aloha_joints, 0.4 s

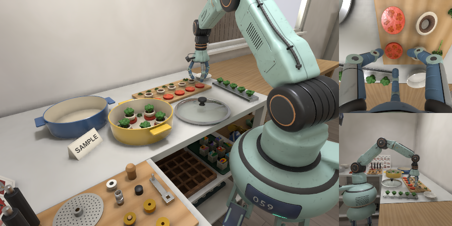R joints 130 47 77 10 63 2, -413 -465 69, 0 -1 -100, -74 -67 1, 60, tips 0 -38 146, 32 19 146, -33 19 147. Torso joints 154. Base. Camera 481 -28 395, -71 -52 -48, -57 82 -4
[2.276, 0.827, 1.338, 0.172, 1.105, 0.041, 0.42, 0.000, -0.038, 0.146, 0.032, 0.019, 0.146, -0.033, 0.019, 0.147, 0.154, 0.000, 0.000, 0.000]

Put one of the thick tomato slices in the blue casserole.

[2.269, 0.830, 1.396, 0.173, 1.037, 0.038, 0.43, 0.000, -0.038, 0.146, 0.033, 0.020, 0.146, -0.034, 0.019, 0.147, 0.154, 0.000, 0.000, 0.000]
